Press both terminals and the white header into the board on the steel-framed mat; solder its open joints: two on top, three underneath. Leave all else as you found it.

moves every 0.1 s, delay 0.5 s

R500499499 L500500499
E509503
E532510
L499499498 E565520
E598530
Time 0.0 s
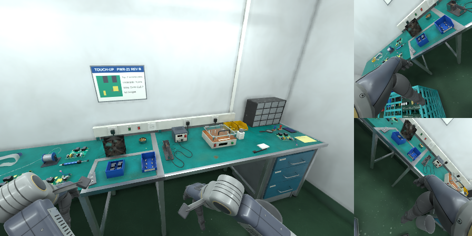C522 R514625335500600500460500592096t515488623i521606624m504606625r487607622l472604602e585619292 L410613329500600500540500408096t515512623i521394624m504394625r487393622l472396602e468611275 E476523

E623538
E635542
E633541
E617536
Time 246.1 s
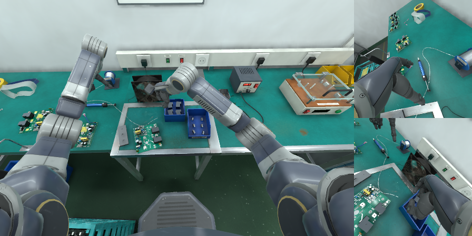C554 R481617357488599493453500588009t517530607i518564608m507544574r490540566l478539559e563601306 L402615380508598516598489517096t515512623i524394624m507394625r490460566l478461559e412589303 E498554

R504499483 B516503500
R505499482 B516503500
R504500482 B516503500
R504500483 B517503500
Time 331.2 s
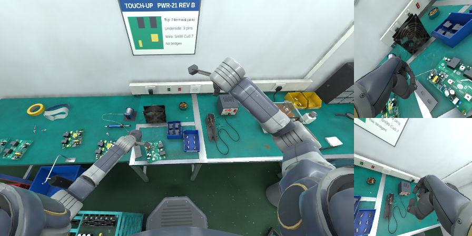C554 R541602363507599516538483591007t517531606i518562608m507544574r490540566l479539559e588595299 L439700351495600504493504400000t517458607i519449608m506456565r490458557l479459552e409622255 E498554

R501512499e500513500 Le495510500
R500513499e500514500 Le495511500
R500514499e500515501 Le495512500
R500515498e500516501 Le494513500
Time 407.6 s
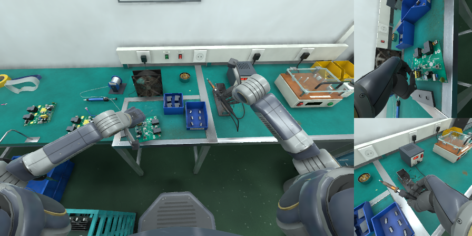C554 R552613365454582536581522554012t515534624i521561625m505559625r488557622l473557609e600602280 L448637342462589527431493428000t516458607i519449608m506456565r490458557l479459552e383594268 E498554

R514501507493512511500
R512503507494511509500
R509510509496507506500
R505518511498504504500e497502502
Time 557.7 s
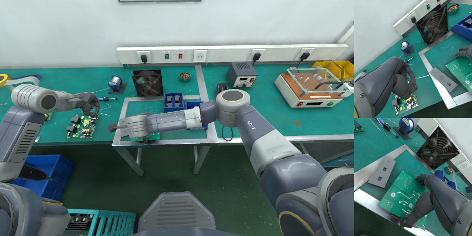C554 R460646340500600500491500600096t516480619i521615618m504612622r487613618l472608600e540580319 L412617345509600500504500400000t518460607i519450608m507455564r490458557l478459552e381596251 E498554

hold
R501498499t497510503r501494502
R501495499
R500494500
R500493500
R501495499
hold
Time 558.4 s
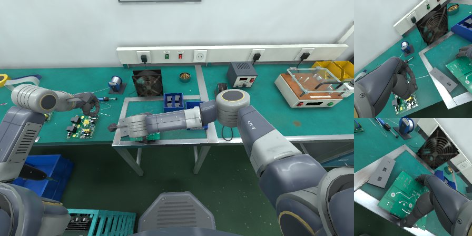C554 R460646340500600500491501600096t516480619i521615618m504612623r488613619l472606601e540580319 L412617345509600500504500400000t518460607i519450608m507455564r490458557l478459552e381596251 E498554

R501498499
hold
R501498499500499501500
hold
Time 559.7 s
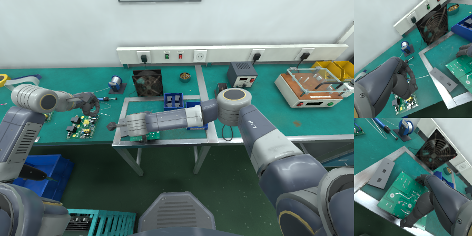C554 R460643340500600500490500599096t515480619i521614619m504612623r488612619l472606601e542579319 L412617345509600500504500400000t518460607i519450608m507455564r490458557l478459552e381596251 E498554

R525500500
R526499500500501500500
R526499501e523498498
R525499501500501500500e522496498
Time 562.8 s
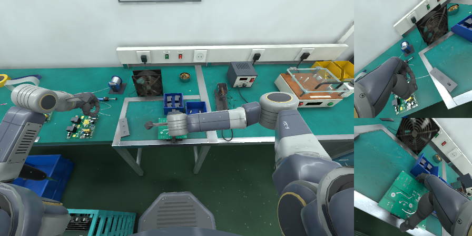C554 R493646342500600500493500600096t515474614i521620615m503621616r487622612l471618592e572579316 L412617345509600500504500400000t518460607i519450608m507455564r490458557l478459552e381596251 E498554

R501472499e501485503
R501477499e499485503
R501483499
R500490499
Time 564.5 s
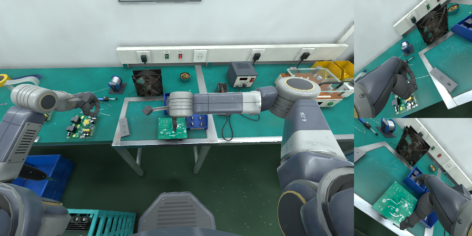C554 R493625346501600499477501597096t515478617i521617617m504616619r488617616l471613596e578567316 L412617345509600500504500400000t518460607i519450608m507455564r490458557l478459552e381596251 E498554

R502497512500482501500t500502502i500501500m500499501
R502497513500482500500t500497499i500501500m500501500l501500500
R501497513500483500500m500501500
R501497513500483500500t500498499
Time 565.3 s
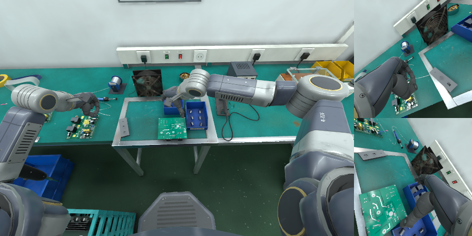C554 R493623358500600499430501572096t515479618i521616618m504615620r488616616l472613596e586563313 L412617345509600500504500400000t518460607i519450608m507455564r490458557l478459552e381596251 E498554

R500503518501482500500e485512505
R501503518501482500500e481512506
R501503517500482500500e477510507
R501504517500482500500e473508508
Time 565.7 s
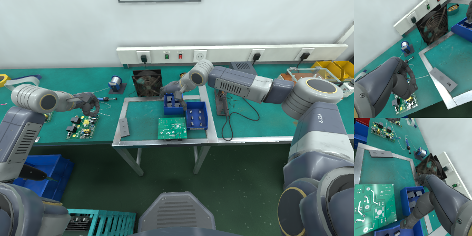C554 R493623365500600499414501550096t515478618i521615619m504616620r488616616l472613596e584566314 L412617345509600500504500400000t518460607i519450608m507455564r490458557l478459552e381596251 E498554

R501504517501482500500e470504509
R501503515501485500500
R501501512501488500500
R501501508501491500500
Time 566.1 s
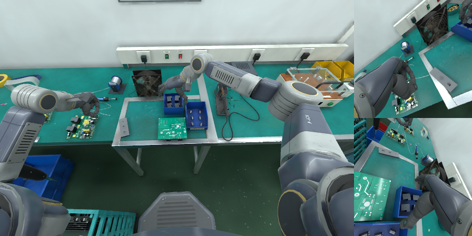C554 R493625373500600499403500526096t515478618i521615619m504616620r488616616l472613596e576571317 L412617345509600500504500400000t518460607i519450608m507455564r490458557l478459552e381596251 E498554

R501500506500493500500
hold
hold
R501500499501500500500
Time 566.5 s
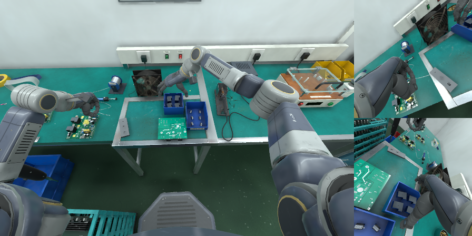C554 R494626380500600500400500503096t515478618i521615619m504616620r488616616l472613596e564572320 L412617345509600500504500400000t518460607i519450608m507455564r490458557l478459552e381596251 E498554

hold
hold
hold
R501507498
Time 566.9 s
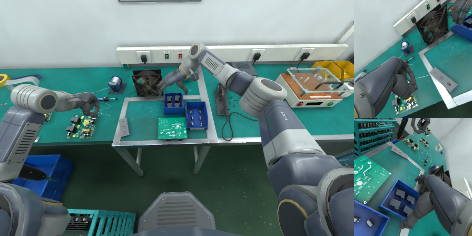C554 R493626382500600500400500496096t515478618i521615619m504616620r488616616l472613596e559571321 L412617345509600500504500400000t518460607i519450608m507455564r490458557l478459552e381596251 E498554

R501516498
R500520498
R500518498
R501515498
R502511499
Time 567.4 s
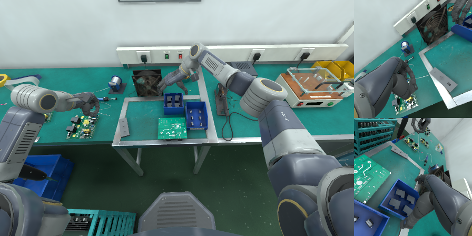C554 R493627382500600500400500496096t515478618i521615619m504616620r488616616l472613596e559572320 L412617345509600500504500400000t518460607i519450608m507455564r490458557l478459552e381596251 E498554

R501505498
R501501498
hold
Rt500504503i500496503m500496503r500495503l500495504
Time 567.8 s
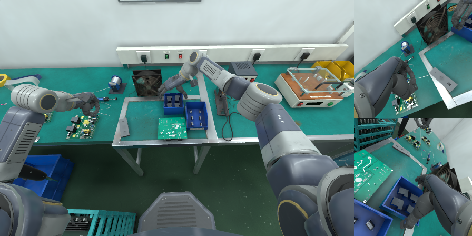C554 R493635381500600500400500496096t515478618i521615619m504616620r488616616l472613596e557576320 L412617345509600500504500400000t518460607i519450608m507455564r490458557l478459552e381596251 E498554

Rt500505503i500495503m500495503l500494505
Rt500505503i500494504m500495503r500495503
Rt500507503i500493504m500494503r500495503l500496503
Ri500493503r500495503l500494504
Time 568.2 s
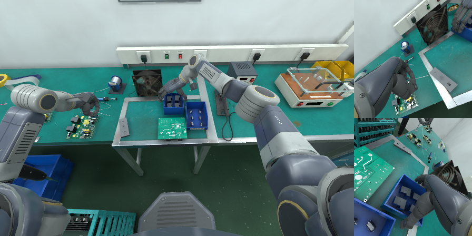C554 R493638381500600500400500496096t515478618i521615619m504616620r488616616l472613596e557577320 L412617345509600500504500400000t518460607i519450608m507455564r490458557l478459552e381596251 E498554

Rt500502501i500497501m500495502r500495502
Rm500495501r500494501
Rm500495500r500495500l500497502
Rm500495500r500496500l500496502
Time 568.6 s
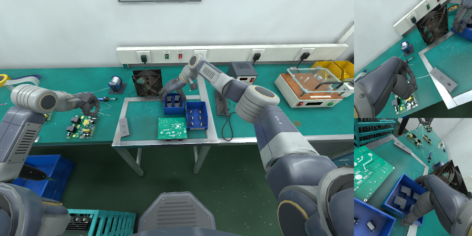C554 R493638381500600500400500496096t515484621i521610623m504610624r488610620l472607601e557577319 L412617345509600500504500400000t518460607i519450608m507455564r490458557l478459552e381596251 E498554

Rt500506502m500501500r500501500l500499500
R501500499t500511503i500496501m500500501r500499500
Rt500515504i500494502m500498500
Rt500514504i500493503m500496501
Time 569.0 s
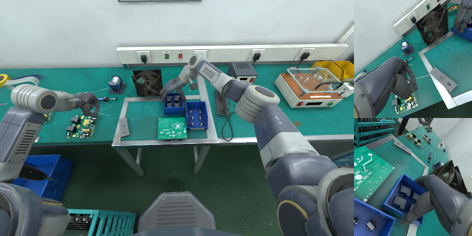C554 R493637381500600500400500496096t515483621i521608623m504603625r488603622l472600604e557577320 L412617345509600500504500400000t518460607i519450608m507455564r490458557l478459552e381596251 E498554

Rr500497501
hold
Rm500497500
Rr500498500
hold
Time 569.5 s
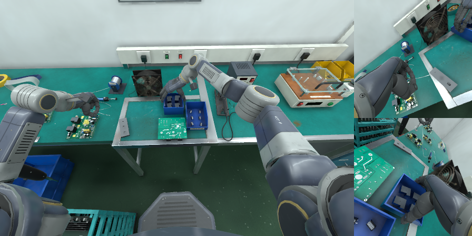C554 R493637382500600500400500496096t515486622i521608623m504604625r488604621l472600604e557577320 L412617345509600500504500400000t518460607i519450608m507455564r490458557l478459552e381596251 E498554

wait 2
R501500498
R501497498
R501493497
R501490496
R501490496
Rt500512503r500496501
R501496499
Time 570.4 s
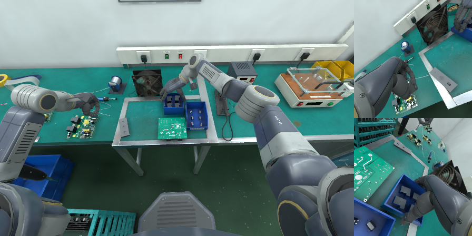C554 R493637381500600500400500496096t515485622i521609623m504604626r488603621l472600604e557577320 L412617345509600500504500400000t518460607i519450608m507455564r490458557l478459552e381596251 E498554

Re498496501
hold
hold
hold
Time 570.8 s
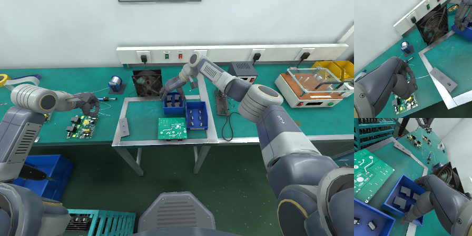C554 R493634380500600500400500496096t515486622i521608623m504604626r487604621l472600604e560576319 L412617345509600500504500400000t518460607i519450608m507455564r490458557l478459552e381596251 E498554

hold
R500498498
hold
R501498499
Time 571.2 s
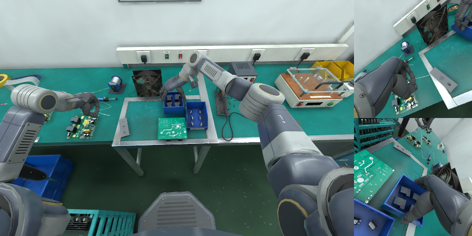C554 R494634380500600500400500496096t515486622i521608624m504604626r487603621l472600604e560575320 L412617345509600500504500400000t518460607i519450608m507455564r490458557l478459552e381596251 E498554

hold
Rt498511503i499494502r501497501
hold
R500495496
R498489492
R495486489
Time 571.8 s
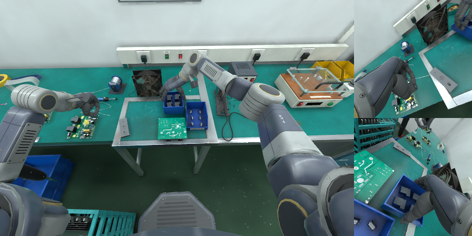C554 R493634380500600500400500496096t515486622i521608624m504604626r487603622l472600604e560575320 L412617345509600500504500400000t518460607i519450608m507455564r490458557l478459552e381596251 E498554

R491487486
R485490484
R480494484
R477498484e493498502
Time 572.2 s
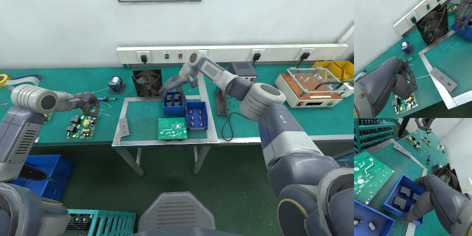C554 R493632379500600500400500496096t514486622i521607624m504604626r488603622l472600604e561575319 L412617345509600500504500400000t518460607i519450608m507455564r490458557l478459552e381596251 E498554

R476499483e492498502
R475498483e490499502
R475498483e489499502
R476498484e488499502
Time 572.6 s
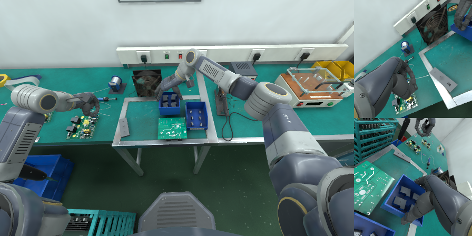C554 R487628374500600500400500496096t514486622i521607624m504604626r488603622l472600604e563574319 L412617345509600500504500400000t518460607i519450608m507455564r490458557l478459552e381596251 E498554

R476498484e488499501
R476498483e487500501
R477498484t500511503m500496500r500497501e487499501
R480501486e487500501
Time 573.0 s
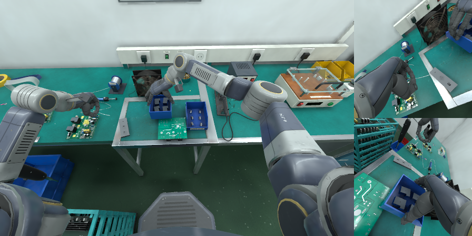C554 R475628366500600500400500496096t514486622i521607624m504604626r488603622l472600604e559573320 L412617345509600500504500400000t518460607i519450608m507455564r490458557l478459552e381596251 E498554

R486505490
R493510494
R498513497
R501513499
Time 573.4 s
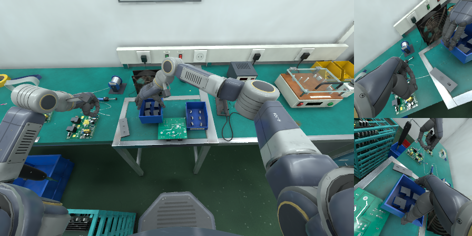C554 R464628360500600500400500496096t514486622i521607624m504604626r488603622l472600604e554573321 L412617345509600500504500400000t518460607i519450608m507455564r490458557l478459552e381596251 E498554

R501511499
R501509499
R501508499
R501505499t500505502i500498501m500498501r500499500
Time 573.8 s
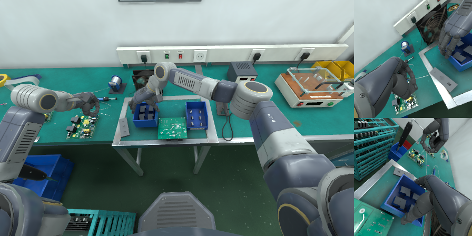C554 R460632357500600500400500496096t514486622i520607624m504604625r487603622l472600604e551575321 L412617345509600500504500400000t518460607i519450608m507455564r490458557l478459552e381596251 E498554

Rt500501500i501500500m500501500r500501500
Rt500499499i500501499m500502500r500502500l500502499
R501502499t500498498i500502498m500503499r500503500l500503498
Rt500497498i500504498m500504499r500504499l500505497
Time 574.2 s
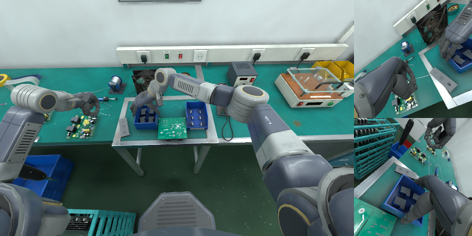C554 R460637357500600500400500496096t514486622i520607624m504603625r487603622l472600604e551577320 L412617345509600500504500400000t518460607i519450608m507455564r490458557l478459552e381596251 E498554

Rt500494496i500511493m500510494r500510495l500510494
Ri501515491m500510495r500510494
Rt500497498i501514490m500507496l500506496
Ri501506496
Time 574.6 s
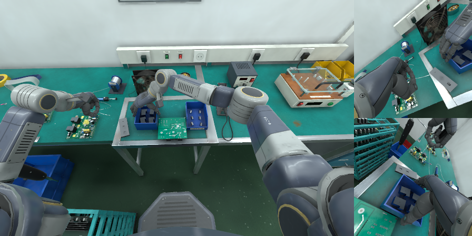C554 R460637357499600500400499496096t515483621i520608623m504605625r487605622l472602603e551578320 L412617345509600500504500400000t518460607i519450608m507455564r490458557l478459552e381596251 E498554

Ri500496500l500502498
Ri500494503
hold
hold
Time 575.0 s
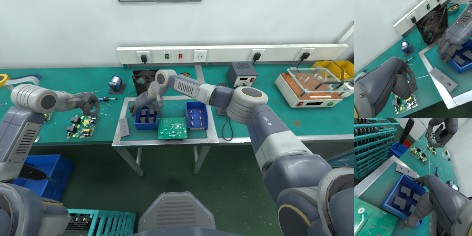C554 R460638357500600500400500496096t515478617i521620617m504616620r487616616l472612597e551578320 L412617345509600500504500400000t518460607i519450608m507455564r490458557l478459552e381596251 E498554

hold
hold
hold
hold
